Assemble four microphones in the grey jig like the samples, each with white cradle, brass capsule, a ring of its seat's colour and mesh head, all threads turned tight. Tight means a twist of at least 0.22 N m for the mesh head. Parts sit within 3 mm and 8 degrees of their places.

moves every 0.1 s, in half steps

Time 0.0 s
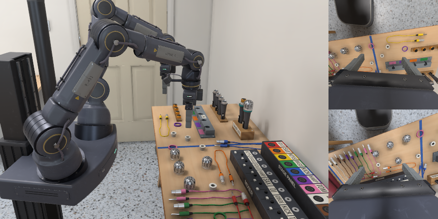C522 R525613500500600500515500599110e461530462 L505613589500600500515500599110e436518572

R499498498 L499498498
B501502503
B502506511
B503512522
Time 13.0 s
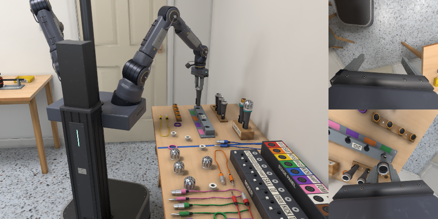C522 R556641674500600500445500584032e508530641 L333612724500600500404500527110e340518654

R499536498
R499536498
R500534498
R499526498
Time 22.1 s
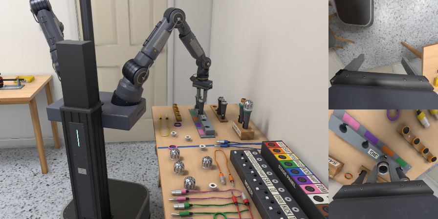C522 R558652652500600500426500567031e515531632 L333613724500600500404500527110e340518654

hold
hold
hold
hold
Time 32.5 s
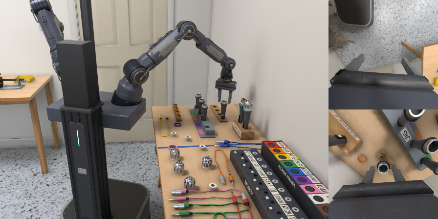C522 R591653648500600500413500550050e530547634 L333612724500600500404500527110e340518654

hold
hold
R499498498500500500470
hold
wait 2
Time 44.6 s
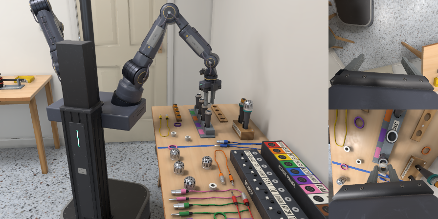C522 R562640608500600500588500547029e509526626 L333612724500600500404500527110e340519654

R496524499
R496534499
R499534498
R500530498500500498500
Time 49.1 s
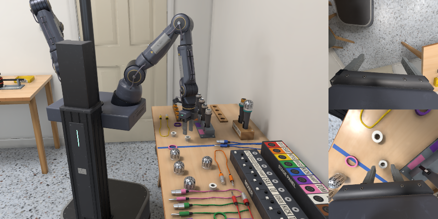C522 R533671585500600500562500578044e524537607 L332612723500600500404500527110e340519654

R500536498
R499532498
R499522498
R498512500
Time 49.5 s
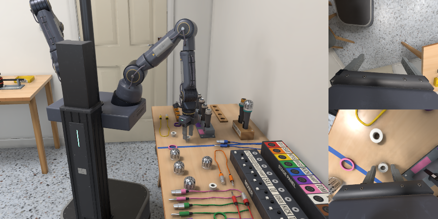C522 R533677585500600500562500578044e528542602 L333612723500600500404500527110e340519654

hold
R500500500
R500498500500500500473
hold
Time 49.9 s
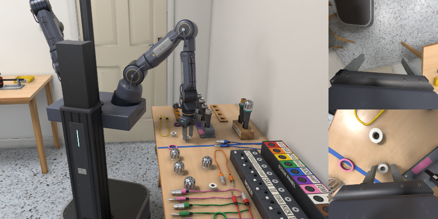C522 R533678585500600500562500578044e528543601 L333612723500600500404500527110e340519654

hold
hold
hold
hold
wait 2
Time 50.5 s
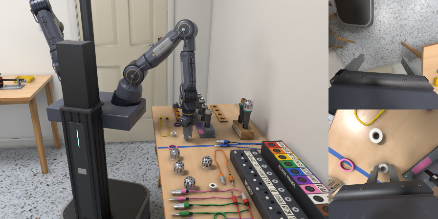C522 R533678585500600500562500578029e528543602 L333612723500600500404500527110e340519654

R500484500
R500462502
R505432514
R509412529
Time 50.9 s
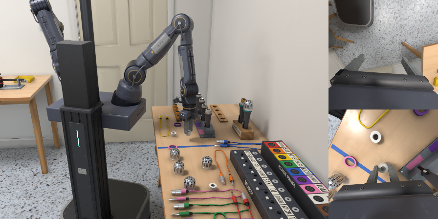C522 R534668587501600500562500578029e524537607 L333612723500600500404500527110e340519654

R518412552
R524424570
R533440586
R537454593
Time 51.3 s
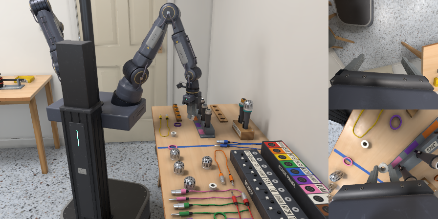C522 R539653602500600500562500578029e509526618 L332612723500600500404500527110e340519654

R539458602500498500500e464482539
R538460600
R539460604
R539460602
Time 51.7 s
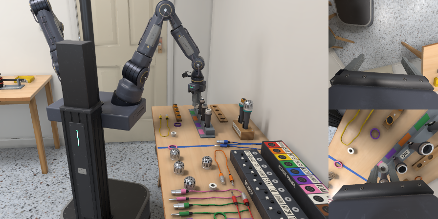C522 R547645623500600500562500579029e503522626 L333613724500600500404500527110e340519654

R539460602
R537462602
R538468600
R536476597
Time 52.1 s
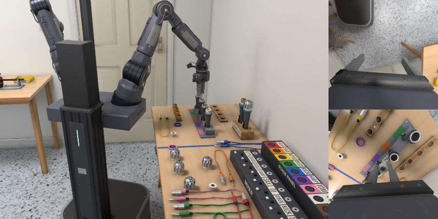C522 R555637645500600500562500579029e501523635 L332613724500600500404500527110e340519654

R526498570
R514518536
R505518512
hold
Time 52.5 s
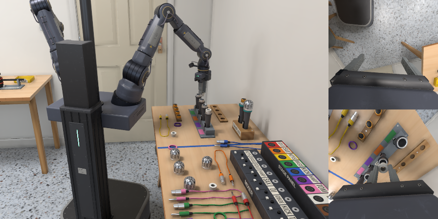C522 R558640652500600500562500579029e503527642 L333612724500600500404500527110e340519654

hold
hold
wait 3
R499510498
R499522498
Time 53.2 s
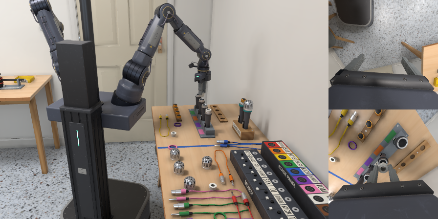C522 R558641652500600500562500579029e503527642 L332613724500600500404500527110e340519654

R499532498
R499534498
R499528498
R500520498
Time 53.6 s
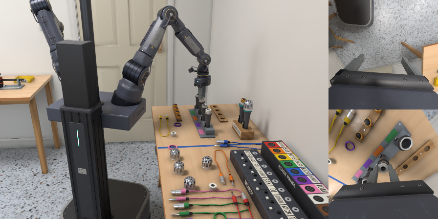C522 R558648652500600500562500579029e506530645 L333612724500600500404500527110e340519654

R500510500
hold
hold
R499502498500500500515
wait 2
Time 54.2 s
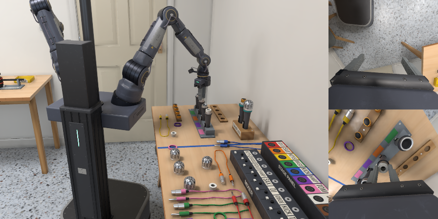C522 R558648652500600500562500579031e507531646 L332613724500600500404500527110e340519654

hold
R500500498
hold
hold
hold
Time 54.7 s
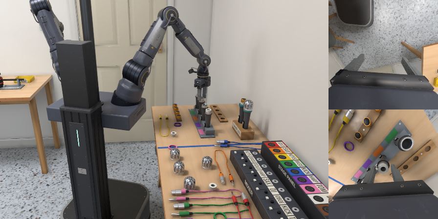C522 R558649652500600500562500579044e507531646 L333612724500600500404500527110e340519654

R495482503500494500500
R489470512500486500500
R464474537500470500500
R441490564500456500500
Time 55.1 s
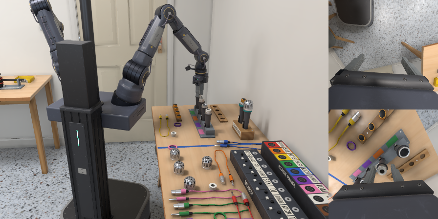C522 R553645657500600500549500587044e504528644 L333612723500600500404500527110e340519654

R429510580500448500500
R426522585500444500497
R424528583500444500500
R427528581500446500500
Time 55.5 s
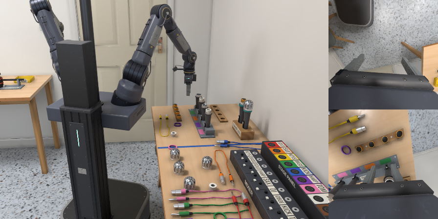C522 R538649675501600500511500599044e498528649 L333613724500600500404500527110e340519654

R425532581500444502500
R429536580501444502500
R437548571502446500500
R446560561502450500500
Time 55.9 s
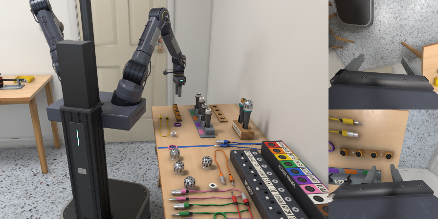C522 R524658691500600500472501596041e495532659 L332613724500600500404500527110e340518654

R466556537500462500500
R486544515500478500500
R498524501502490500500
hold
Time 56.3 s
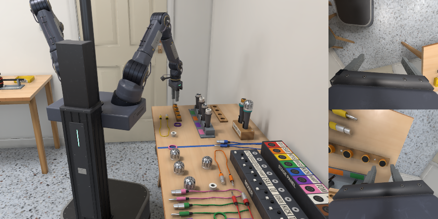C522 R521666695500600500457500590041e497539666 L332613724500600500404500527110e340518654

hold
hold
hold
R501508496
R501520496
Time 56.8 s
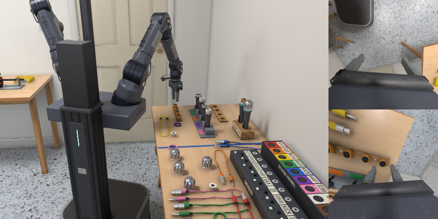C522 R521667695500600500458500591041e497539666 L332613724500600500404500527110e340518654

R499538496
R501546496
R501540496
R500526498
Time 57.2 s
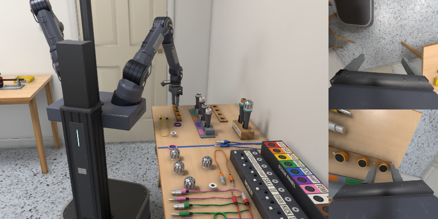C522 R521676695500600500458500591041e500545670 L332613724500600500404500527110e340519654

R499514498
R499504498
hold
R500498498500500500473
R500498498
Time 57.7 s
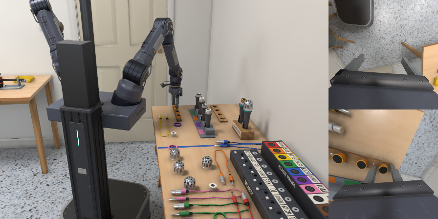C522 R521677694500600500458500591041e501546671 L332613724500600500404500527110e340518654

hold
hold
hold
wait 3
R500482498
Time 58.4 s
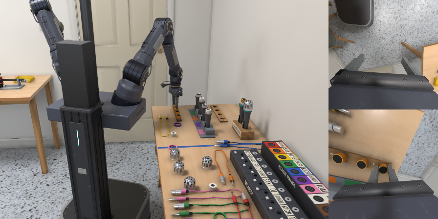C522 R521677694500600500458500591025e501546671 L332613724500600500404500527110e340518654

R500462498
R504434493
R512410484
R528404468
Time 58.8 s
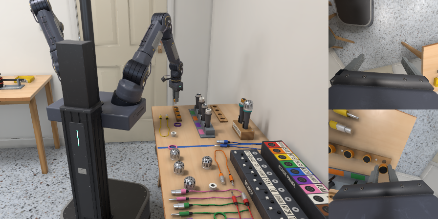C522 R522665693500600500458500591025e498537664 L332613724500600500404500527110e340518654

R543410451
R557428436
R563442425
R569452420
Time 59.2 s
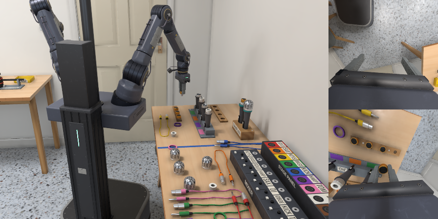C522 R533649681500600500458500591025e499528648 L332613724500600500404500527110e340519654

R569456420
R569458418
R569458420
R569460420
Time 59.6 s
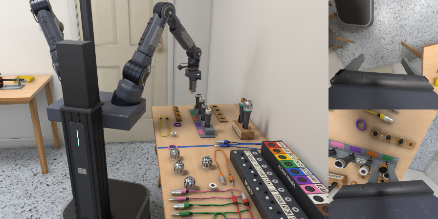C522 R547640664500600500458500591025e502524635 L332613724500600500404500527110e340519654

R565468425
R549486444
R529500464
R510506484
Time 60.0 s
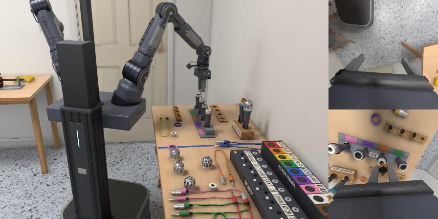C522 R558637653500600500458500591025e505524630 L333612724500600500404500527110e340519654

R503502495
hold
hold
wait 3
R499512498
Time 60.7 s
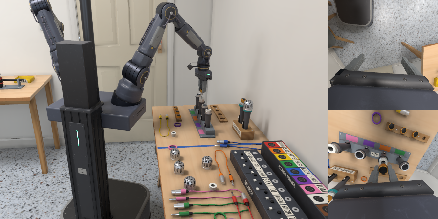C522 R558637652500600500458500591025e505525631 L333613724500600500404500527110e340519654

R499524498
R500534498
R500536498
R499532498
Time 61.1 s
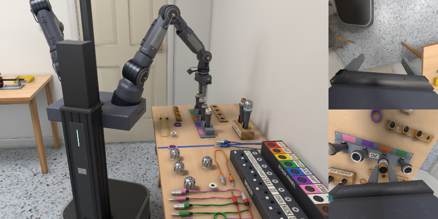C522 R558645652500600500458500591025e508527634 L333613724500600500404500527110e340519654

R499520498
R499508498
hold
hold
hold
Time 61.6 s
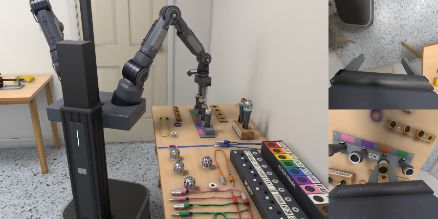C522 R558646652500600500458500591025e510528635 L333613724500600500404500527110e340519654

R500502500500500500516
hold
hold
R499502498
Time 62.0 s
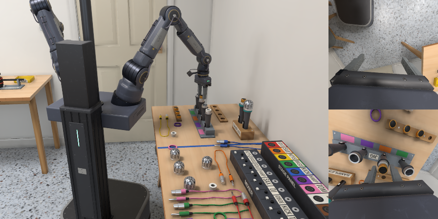C522 R558647652500600500458500591041e510529636 L333613724500600500404500527110e340519654

hold
hold
hold
hold
hold
